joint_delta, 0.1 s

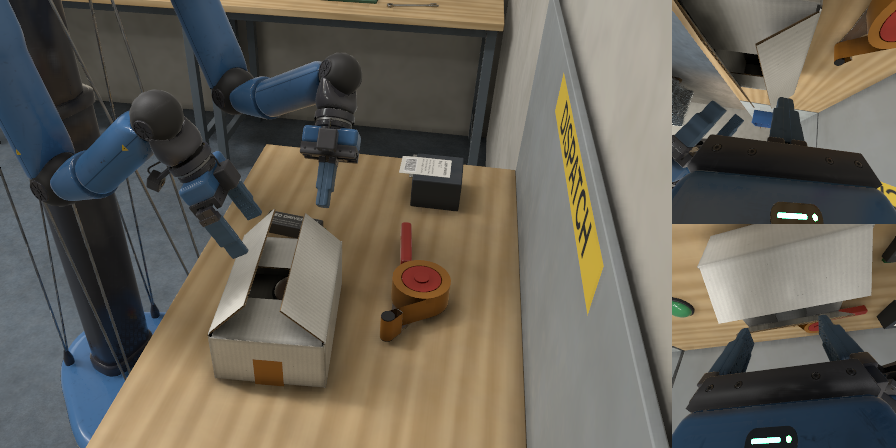R joints -3 9 123 11 -104 -17, 534 -146 225, 45 22 -87, -43 90 0, 92. L joints -10 22 97 36 -93 -49, 594 -6 223, 24 -64 -73, 94 35 0, 0. Torso joints 773. Base. Camera 1090 -761 837, -43 68 -59, 85 53 0

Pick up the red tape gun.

R500500499500501500500 L500500499500501499501 B500500502
